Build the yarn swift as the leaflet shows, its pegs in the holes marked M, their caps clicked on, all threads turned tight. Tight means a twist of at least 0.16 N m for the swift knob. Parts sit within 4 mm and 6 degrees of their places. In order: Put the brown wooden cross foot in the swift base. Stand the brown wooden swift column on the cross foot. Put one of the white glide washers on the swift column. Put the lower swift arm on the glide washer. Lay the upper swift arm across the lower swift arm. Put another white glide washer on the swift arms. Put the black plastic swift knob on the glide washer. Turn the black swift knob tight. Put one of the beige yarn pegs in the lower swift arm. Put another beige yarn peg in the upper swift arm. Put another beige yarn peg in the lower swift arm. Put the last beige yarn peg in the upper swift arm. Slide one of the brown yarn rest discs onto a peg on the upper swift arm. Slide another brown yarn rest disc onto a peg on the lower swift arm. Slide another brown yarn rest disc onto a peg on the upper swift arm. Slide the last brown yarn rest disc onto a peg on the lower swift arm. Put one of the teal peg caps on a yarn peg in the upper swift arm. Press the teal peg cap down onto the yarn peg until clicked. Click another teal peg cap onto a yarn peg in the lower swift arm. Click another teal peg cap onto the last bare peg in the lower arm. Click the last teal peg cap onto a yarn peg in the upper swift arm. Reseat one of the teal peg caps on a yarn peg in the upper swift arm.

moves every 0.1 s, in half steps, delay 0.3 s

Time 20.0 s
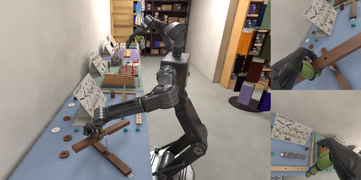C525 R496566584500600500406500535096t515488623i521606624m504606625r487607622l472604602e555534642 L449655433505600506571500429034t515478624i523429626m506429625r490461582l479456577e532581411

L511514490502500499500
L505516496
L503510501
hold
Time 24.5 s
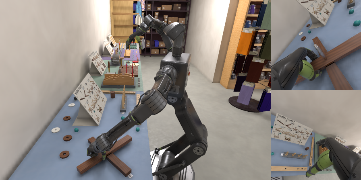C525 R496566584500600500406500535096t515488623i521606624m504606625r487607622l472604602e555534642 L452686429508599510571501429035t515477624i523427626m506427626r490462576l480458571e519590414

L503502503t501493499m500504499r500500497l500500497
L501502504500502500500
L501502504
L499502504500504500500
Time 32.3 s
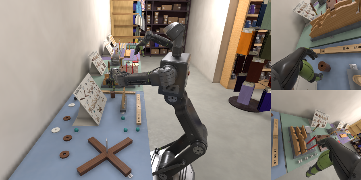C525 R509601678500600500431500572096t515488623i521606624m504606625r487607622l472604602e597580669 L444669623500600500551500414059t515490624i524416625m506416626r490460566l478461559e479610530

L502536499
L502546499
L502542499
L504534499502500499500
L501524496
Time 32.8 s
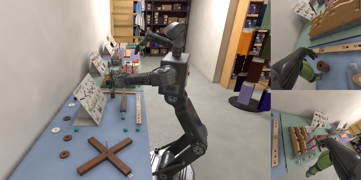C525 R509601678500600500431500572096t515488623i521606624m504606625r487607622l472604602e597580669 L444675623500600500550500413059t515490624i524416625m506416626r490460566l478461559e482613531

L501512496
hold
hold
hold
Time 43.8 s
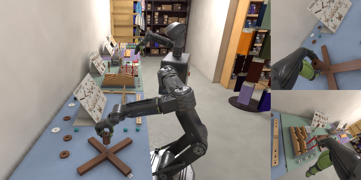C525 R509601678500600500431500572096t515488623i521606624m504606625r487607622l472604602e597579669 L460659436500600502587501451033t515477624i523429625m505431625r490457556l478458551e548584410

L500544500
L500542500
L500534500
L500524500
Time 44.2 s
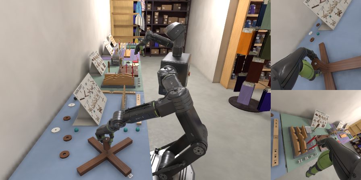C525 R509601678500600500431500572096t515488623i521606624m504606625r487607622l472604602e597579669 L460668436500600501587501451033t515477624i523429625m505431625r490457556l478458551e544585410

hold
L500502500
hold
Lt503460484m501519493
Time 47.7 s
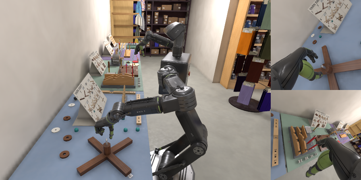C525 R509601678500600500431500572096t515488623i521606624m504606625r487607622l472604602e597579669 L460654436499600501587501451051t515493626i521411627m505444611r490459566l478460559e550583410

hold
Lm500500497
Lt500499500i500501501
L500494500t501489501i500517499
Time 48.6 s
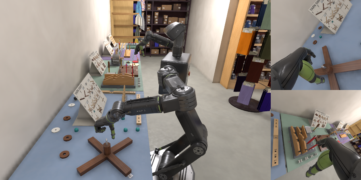C525 R509601678500600500431500572096t515488623i521606624m504606625r487607622l472604602e597579669 L460652436499600501587501451048t515498624i515413621m506456574r490459566l478460559e551583410

Lt500502500i500499498m500501500r500500501l501500500
Lt500500495i500497500m500500501 B503503502
Lt501493499i501504499m500500499r500500499l500500499 B512511506
Lt500505498i500497499m500499500r500501500l500500501 B523521511
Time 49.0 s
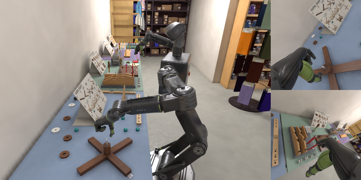C525 R509601678500600500431500572096t515488623i521606624m504606625r487607622l472604602e597579669 L460652436499600501587501451029t515484623i516425617m506456573r490459565l479460558e551583410

R485500494500500500500 L490506495t500503497i500497500 B533530515
R480500492 Lt500496497i500503500m500500499r500500499l501500500 B539537518
Lt501482496i502516496m500500497r500500497l500500497 B542540520
Lt500501500i500500499m500500501r500500501l500501500 B540538520
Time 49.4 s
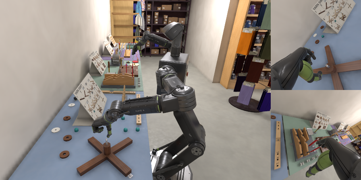C525 R495601672499600500429500570096t515488623i521606624m504606625r487607622l472604602e582579665 L453651429499600501588501453036t516489620i516419617m506456573r490460566l479461559e543583405

Lt498509497i499490500r500500502l500500501 B535533517
Lt499513498r500500502l500500502 B526525513
Lm500500501 B516515508
hold
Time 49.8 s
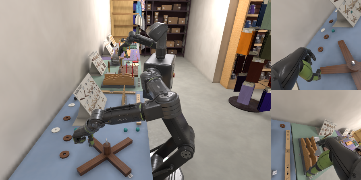C525 R463601656500600500425500566096t515488623i521606624m504606625r487607622l472604602e554579656 L436652412500600502591501458030t516484617i516422616m506456573r490460565l479461559e530583394

Lt499501500
Lt500501500
hold
hold
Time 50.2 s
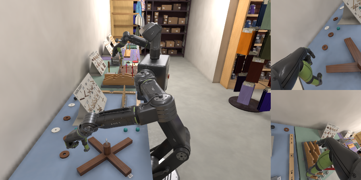C525 R458601653500600500424500565096t515488623i521606624m504606625r487607622l472604602e547580654 L433652408499600501592501460039t515490615i515416616m506456574r490460566l478461559e527583392

hold
hold
hold
hold
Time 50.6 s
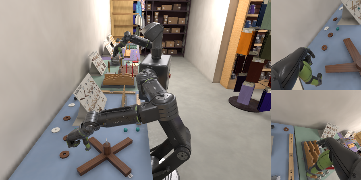C525 R458601653500600500424500565096t515488623i521606624m504606625r487607622l472604602e547579654 L433652408499600501592501460040t515491615i515416616m506456574r490460566l478461559e527583392

hold
L484504520
L465510540500502500500
L446516559
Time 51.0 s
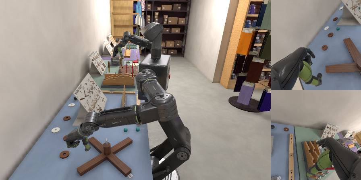C525 R458601654500600500424500565096t515488623i521606624m504606625r487607622l472604602e547579654 L433652408499600501592501460040t515491615i515416616m506456574r490460566l478461559e527583391

L434520571500502500500
L427522582498502501500
L427522584498502501500
L427522584500504500500
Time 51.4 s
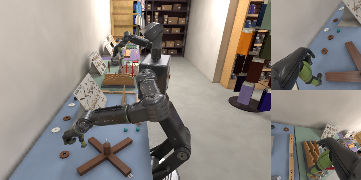C525 R458601653500600500424500565096t515488623i521606624m504606625r487607622l472604602e547579654 L423655420500600502591501458040t515491615i515416616m506456574r490460566l478461559e513584390

L427522582
L427522582498502501500
L427522584499502503500
L427520584499504503500
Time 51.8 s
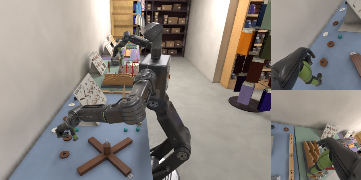C525 R458601654500600500424500565096t515488623i521606624m504606625r487607622l472604602e547579654 L406661438500600501590500456040t515491615i515416616m506456574r490460566l478461559e491589393

L427520582e409524550
L429520582
L427518582499502503500
L427522584501504502500
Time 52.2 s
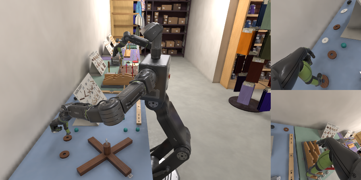C525 R458601654500600500424500565096t515488623i521606624m504606625r487607622l472604602e547579654 L390666456501600501589500454040t515491615i515416616m506456574r490460566l478461559e470596402

L427522582501504502500
L429522582
L432520578498502501500
L439518569498504501500
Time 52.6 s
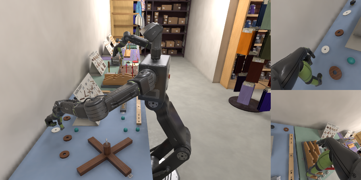C525 R458601654500600500424500565096t515488623i521606624m504606625r487607622l472604602e547579654 L374671475500600501588500452040t515491615i515416616m506456574r490460566l478461559e453602418

L449518555e463514583
L469524534
L486526513
L498520501501500502500
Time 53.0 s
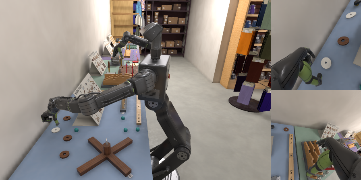C525 R458601654500600500424500565096t515488623i521606624m504606625r487607622l472604602e547579654 L360676490501600500587499450040t515491615i515416616m506456574r490460566l478461559e442606438

hold
hold
hold
hold
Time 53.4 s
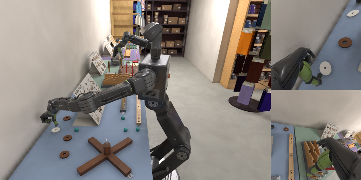C525 R458601654500600500424500565096t515488623i521606624m504606625r487607622l472604602e547579654 L358680492500600500587500450040t515491615i515416616m506456574r490460566l478461559e440608442

hold
hold
L503498497
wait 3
L511512502
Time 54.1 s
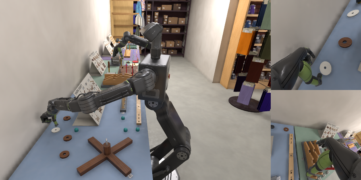C525 R458601654500600500424500565096t515488623i521606624m504606625r487607622l472604602e547579654 L358680492500600500587500450040t515491615i515416616m506456574r490460566l478461559e441609442

L521528506
L518538504
L509538501
L504534501
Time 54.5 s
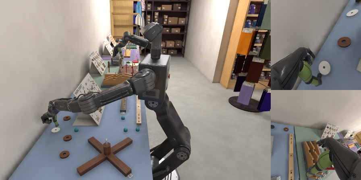C525 R458601654500600500424500565096t515488623i521606624m504606625r487607622l472604602e547579654 L360683493500600500587500450040t515491615i515416616m506456574r490460566l478461559e441610441

L502524499
L502510499
hold
hold
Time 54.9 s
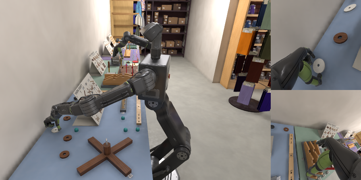C525 R458601654500600500424500565096t515488623i521606624m504606625r487607622l472604602e547579654 L361691493500600500587500450040t515491615i515416616m506456574r490460566l478461559e442614443

hold
L501498497
L501504497
L504510499
L504510499
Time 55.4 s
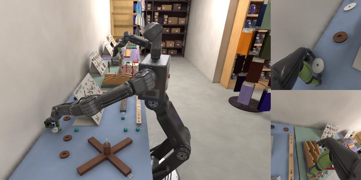C525 R458601654500600500424500565096t515488623i521606624m504606625r487607622l472604602e547579654 L361691493500600500587500450040t515491615i515416616m506456574r490460566l478461559e442614443

L502508499
L502510499t500499500
hold
L504510499
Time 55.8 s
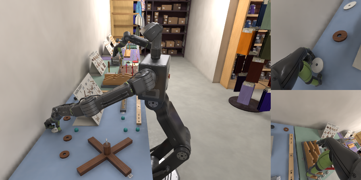C525 R458601654500600500424500565096t515488623i521606624m504606625r487607622l472604602e547579654 L361693493500600500587500450040t515492615i515416616m506456574r490460566l478461559e442615444

hold
hold
hold
Lt500496496i500505493
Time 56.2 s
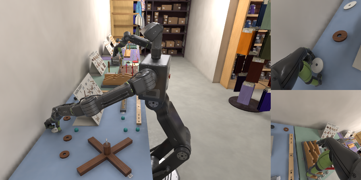C525 R458601654500600500424500565096t515488623i521606624m504606625r487607622l472604602e547579654 L361693493500600500587500451040t515491615i515416616m506456574r490460566l478461559e442615445

Lt501494493
Lt501495493i501504493
Lt501496495i501504497
L503500497t499499502i500502500
L503502497t499498503i500504501m500500498r500499498l501500498
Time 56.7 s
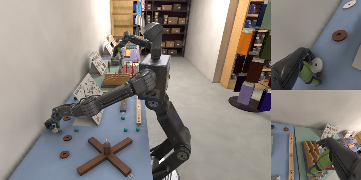C525 R457601654500600500424500565096t515488623i521606624m504606625r487607622l472604602e547579654 L361694493500600499587499450033t516486609i516421609m506456574r490460566l478461559e442616445

L501504497m500500497
L503508497t501496499i501505498m500500497r500500497l500500497
L503510497m500500497r500500497
hold
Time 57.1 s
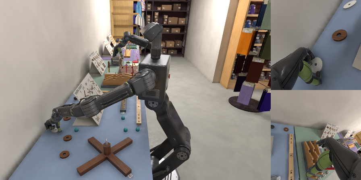C525 R458601654500600500424500565096t515488623i521606624m504606625r487607622l472604602e547579654 L361694493500600500587500450032t515486610i516422609m506456573r490460564l479461558e442616445

L503510497m500500498l500499499
hold
hold
hold
L503472497
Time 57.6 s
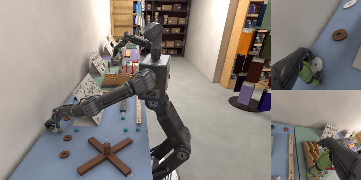C525 R458601654500600500424500565096t515488623i521606624m504606625r487607622l472604602e547579654 L361695493500600500587500450032t516486608i516422608m506456569r490460562l478460556e442616446

L505446490
L511434458501498497500t500495499
L526442428500498494500
L556452422498508494500t500493498i501505499m500500498r500499498l501500499
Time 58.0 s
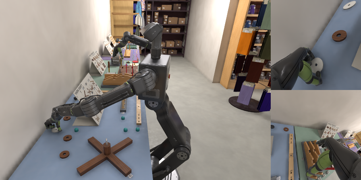C525 R457601654500600500424500565096t515488623i521606624m504606625r487607622l472604602e547579654 L361689493500600500587500450031t516485609i516423608m506456569r490460561l478460556e442613442

L582464432499520498500e552468404
L596470440500524500500t500492498i501507498m500500498l500500498e559470408
L599470445502526499500m500500498r500499498e564472417
L603472448502526499500t500491498i501509497l500499498e573472422
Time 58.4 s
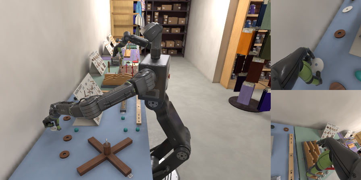C525 R458601654500600500424500565096t515488623i521606624m504606625r487607622l472604602e547579654 L372680478502600499584497445031t516485609i517422608m506456568r490459560l479460555e450606424

L603472448500526500500m500499498r500499498e575468430
L603472448500526500500t500490498i501510497m500499498
L603472448502528499500
L603472448503526497500t500489498m500500498r499499498l500500499
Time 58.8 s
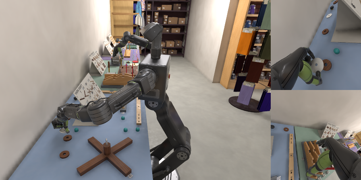C525 R458601654500600500424500565096t515488623i521606624m504606625r487607622l472604602e547579654 L393673466501600498572498431031t516485609i516423608m506456566r490458558l478459553e466600406

L601474450504522492500
L601474450505520490500
L601474450505520490500
L601474450507520489500
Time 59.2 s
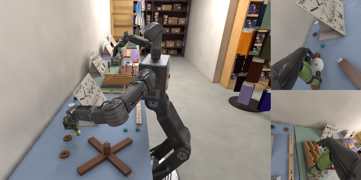C525 R458601654500600500424500565096t515488623i521606624m504606625r487607622l472604602e547579654 L415668456502600499559498419031t516485609i516423608m506455563r490457556l478459552e484592395

L600476453507520489500
L593480456508512491500e582472491
L584482461506504492500
L565486469506494494500
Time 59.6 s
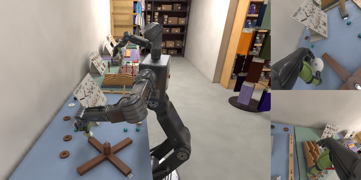C525 R458601654500600500424500565096t515488623i521606624m504606625r487607622l472604602e547579654 L437662445509600502546498411031t516485609i516423608m506455563r490457556l478459551e502584391

L545494478504488494500
L523496488503490497500
L507498496
L500500500499500498500
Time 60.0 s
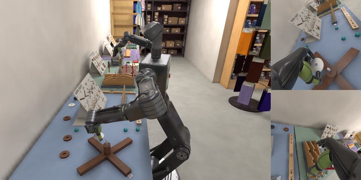C525 R458601653500600500424500565096t515488623i521606624m504606625r487607622l472604602e547579654 L451660439513599507549500413031t516485609i516423608m506455563r490457556l478459551e517579391

hold
hold
hold
hold
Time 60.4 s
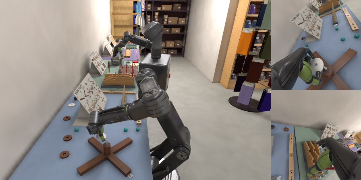C525 R458601654500600500424500565096t515488623i521606624m504606625r487607622l472604602e547579654 L452660438514599507550499414031t516485609i516423608m506455563r490457556l478459551e518579391

L516498497502500495500
L530500494503500490500
L534502495504500488500
L530502496502500489500
L518500496502500493500
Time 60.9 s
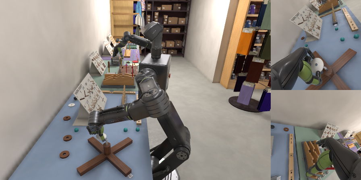C525 R458601654500600500424500565096t515488623i521606624m504606625r487607622l472604602e547579654 L455660438516598508550499414031t516485609i516423608m506455563r490457556l478459551e520578391

hold
L500498500
hold
hold
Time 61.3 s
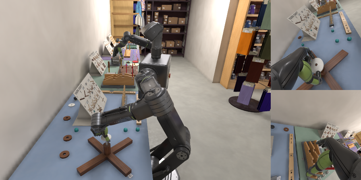C525 R458601654500600500424500565096t515488623i521606624m504606625r487607622l472604602e547579654 L460660437522597510550498414031t516485609i516423608m506455563r490457556l478459551e521578391

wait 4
L501500502
L501502502499500498500
L500506500
L498508501501500497500
L500508500
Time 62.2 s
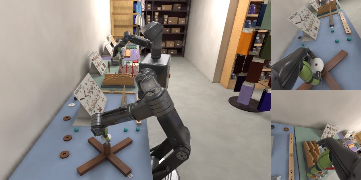C525 R458601654500600500424500565096t515488623i521606624m504606625r487607622l472604602e547579654 L460660437523597510550497414031t516485609i516423608m506455563r490457556l478459551e521578391

L500508500500500500500
L500508500
L502508499
L500508500
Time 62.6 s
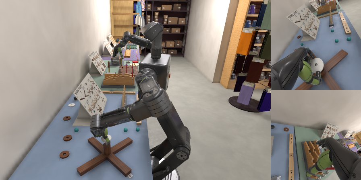C525 R458601654500600500424500565096t515488623i521606624m504606625r487607622l472604602e547579654 L460662437524597510550497414031t516485609i516423608m506455563r490457556l478459551e519578391

L498508501
L500508500
L500508500
L503506501
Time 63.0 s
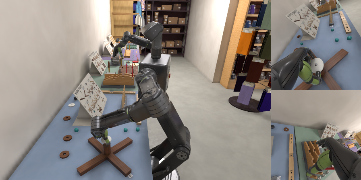C525 R458601654500600500424500565096t515488623i521606624m504606625r487607622l472604602e547579654 L460664437524597510550497414031t516485609i516423608m506455563r490457556l478459551e518579391

L500502500
L500500500
hold
hold
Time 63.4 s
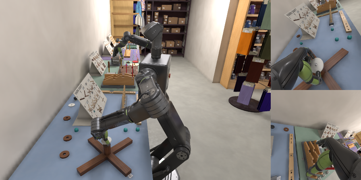C525 R458601654500600500424500565096t515488623i521606624m504606625r487607622l472604602e547579654 L460666437524597510550497414031t516485609i516423608m506455563r490457556l478459551e517579391

L500512500498500505500
L501526502495500510500
L503530501496500512500
L502524499497500510500
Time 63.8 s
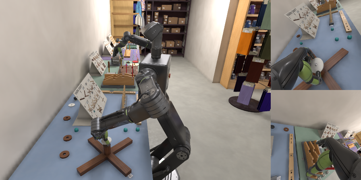C525 R458601654500600500424500565096t515488623i521606624m504606625r487607622l472604602e547579654 L460667437522597509550497414031t516485609i516423608m506455563r490457556l478459551e517579391

L500512500498500505500
hold
hold
L500496500t500492498i501507498
